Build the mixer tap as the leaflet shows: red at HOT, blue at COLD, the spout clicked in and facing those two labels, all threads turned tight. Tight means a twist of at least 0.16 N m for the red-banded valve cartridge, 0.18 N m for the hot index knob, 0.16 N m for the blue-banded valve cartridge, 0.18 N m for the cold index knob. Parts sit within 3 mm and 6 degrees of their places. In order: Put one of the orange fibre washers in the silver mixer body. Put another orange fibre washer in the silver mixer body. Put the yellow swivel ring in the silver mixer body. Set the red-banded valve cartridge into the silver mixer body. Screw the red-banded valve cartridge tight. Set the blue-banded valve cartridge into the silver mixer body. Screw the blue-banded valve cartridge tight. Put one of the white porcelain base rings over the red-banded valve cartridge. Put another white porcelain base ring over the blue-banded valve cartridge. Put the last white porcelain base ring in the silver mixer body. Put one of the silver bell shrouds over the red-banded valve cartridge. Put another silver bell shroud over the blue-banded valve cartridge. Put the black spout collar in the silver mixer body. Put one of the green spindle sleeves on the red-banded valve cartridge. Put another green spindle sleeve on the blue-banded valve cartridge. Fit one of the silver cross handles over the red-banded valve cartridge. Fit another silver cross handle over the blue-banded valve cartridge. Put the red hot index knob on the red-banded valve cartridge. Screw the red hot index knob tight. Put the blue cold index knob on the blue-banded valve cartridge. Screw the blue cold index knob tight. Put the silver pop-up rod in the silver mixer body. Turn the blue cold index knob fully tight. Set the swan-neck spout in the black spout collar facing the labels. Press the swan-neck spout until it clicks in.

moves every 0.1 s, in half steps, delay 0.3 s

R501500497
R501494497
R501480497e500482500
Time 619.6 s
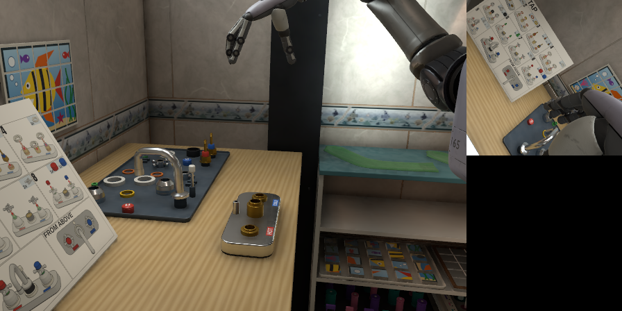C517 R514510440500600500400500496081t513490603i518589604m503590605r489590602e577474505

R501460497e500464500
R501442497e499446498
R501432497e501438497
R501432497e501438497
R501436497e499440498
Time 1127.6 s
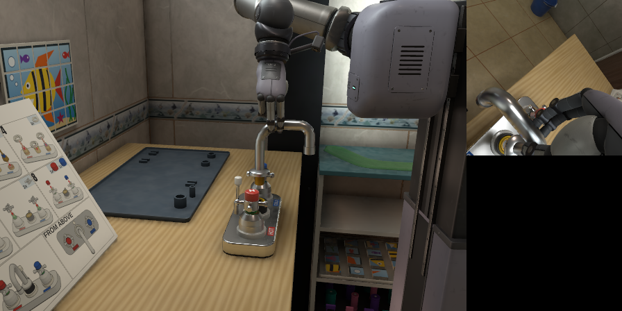C517 R522543453505595529485530406014t513526604i521552605m505553605r492537546e513483535

R501500497
hold
R502500499498500501500
R502508506489502506500
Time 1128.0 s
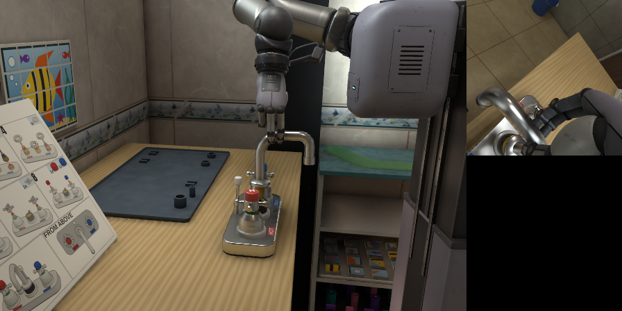C517 R522547453505596529485530406014t513526604i521552605m505553605r492537546e513485535

R503516514481504513500
R504520513481504513500
R503518509
R503512503
R502508499
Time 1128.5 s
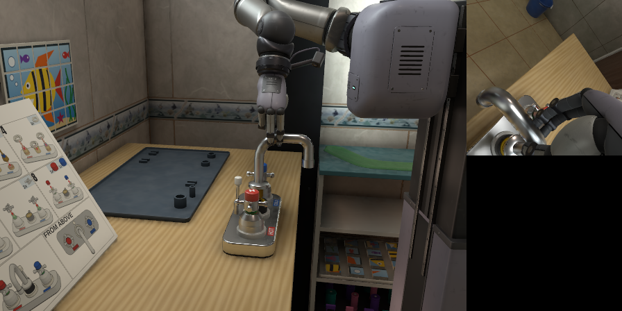C517 R522549454502597524483524404014t513526604i521552605m505553605r492537546e513486538

R502504499
R501502502
R502502506
R502502506
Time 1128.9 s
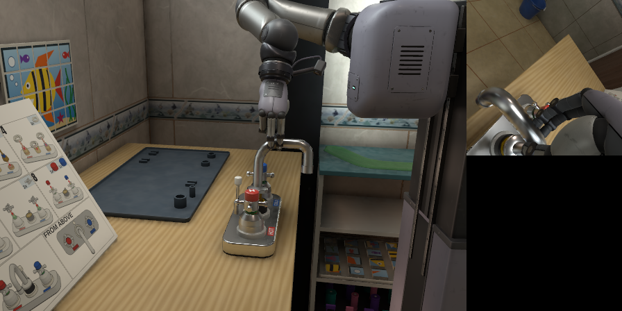C517 R522551455499598520481519404014t513526604i521552605m505553605r492537546e514488541

R502502499504500499500
R501500489508500497500
R497502480514500497500
R495502472518500496500
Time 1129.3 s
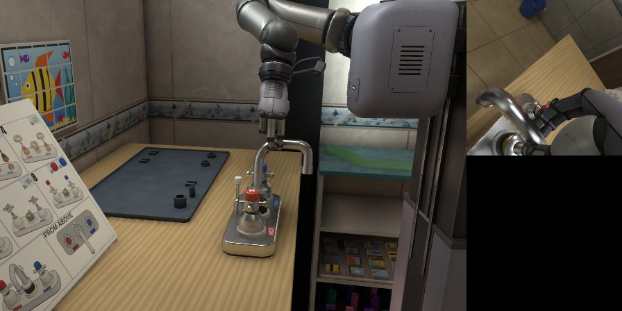C517 R522551456499598520481519404014t513526604i521552605m505553605r492537546e514488542

R496502476
hold
hold
hold
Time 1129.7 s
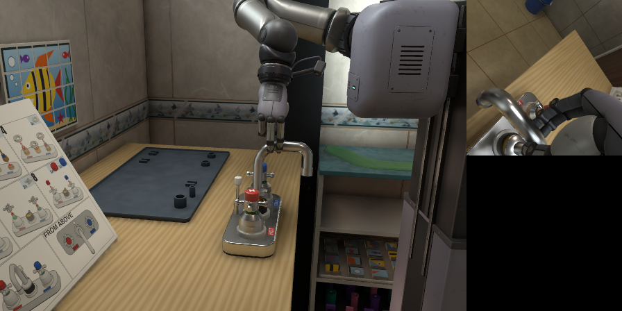C517 R522552453501596527482526405014t513526604i521552605m505553605r492537546e513487537

hold
R501508497
R501516497
R502520499
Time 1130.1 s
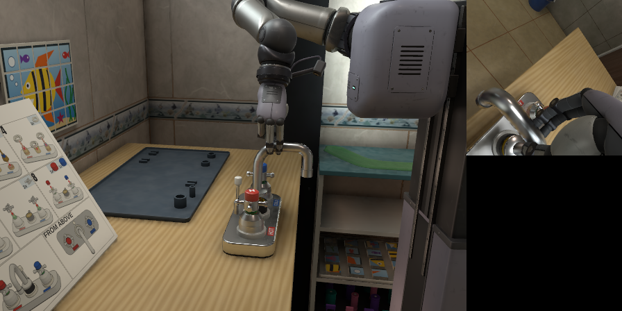C517 R522552452501596529482528406014t513526604i521552605m505553605r492537546e512486533

R502516499
R502512499
R501508497
hold
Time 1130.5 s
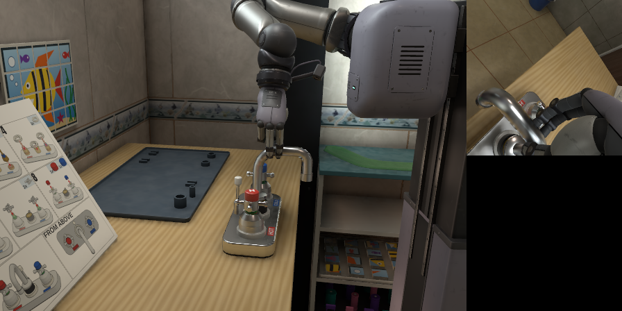C517 R522554452502596529482528406014t513526604i521552605m505553605r492537546e511487533

hold
hold
Rt500515495i498492497m500493497
Rt500505499i499497499m500498499
Rt500499500i500501500m500501500
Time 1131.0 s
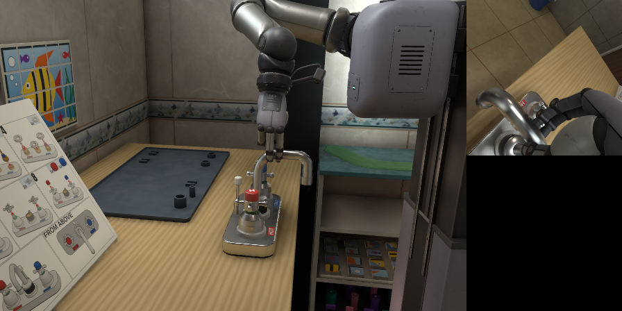C517 R522556452501596529482528406015t513525604i520552605m506553605r492537546e511488533

R500498500
R500486500t500499500i500502500m500502500
R500472500t500498500i500503500m500503500
R502460499t500492500i500508500m500508500r500499502e506486504
R501456497t500489500i500511500m500511500r500498505e506484504
R501466497t500492500m500508500r500498506e505486503
Rr500498505e503492503
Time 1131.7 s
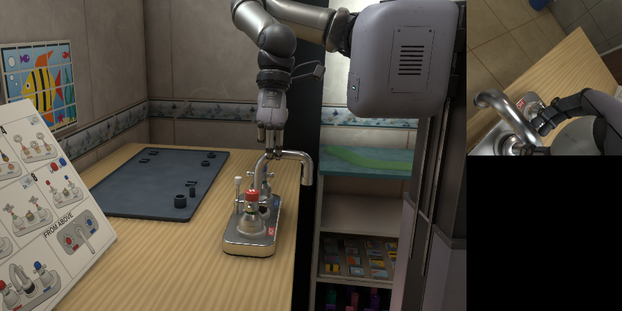C517 R522553452501596529482528406021t513523604i520555605m506556605r492537546e511487533

Rr500499504
hold
Rr500500502
hold
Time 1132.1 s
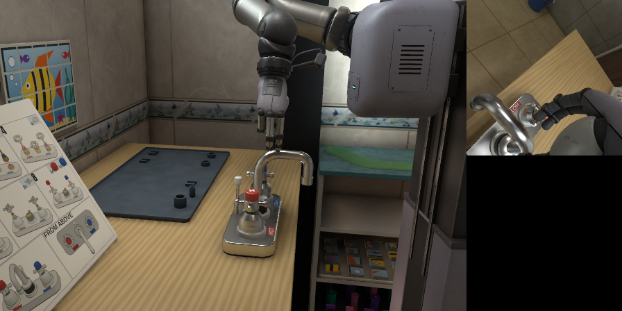C517 R522548452501596529482528406039t513514605i520565605m506565605r492534553e512485534

R502500499
hold
Rt500497500i499504501m499502500r500500501
Rt500490501i499511502m499508501r500499511
Rt500482500i498518500m499516501r499506531
Rt500480499i498518498m499520500r497537544
Rt500486498m499516499r498552534
Rr499544514
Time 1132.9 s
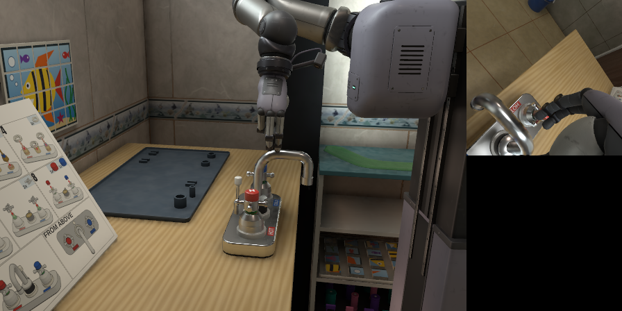C517 R522548452501596529482528406047t513510605i520571607m505568606r492533559e512485534

Rm499503499r500525500
Rr500512498
R501500497t500504501i500494501m500496500r500498499
R503512497494500500500t500511501i500486501m500488500r500489500
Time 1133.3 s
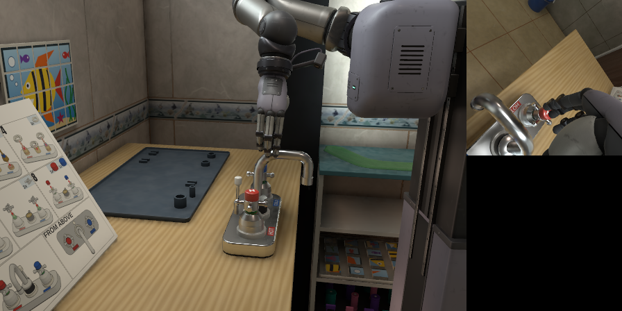C517 R522548452502596529482528406081t513490604i518588605m504589606r489579604e512485534

R503526497484502501500t500514501i500487500m500488500r500488500
R504544499471502501500i500496500m500489500r500496500
R506556498463502502500t500504500i500498500m500495500r500496500
R508568497461500502500t500502500i500497500m500499500
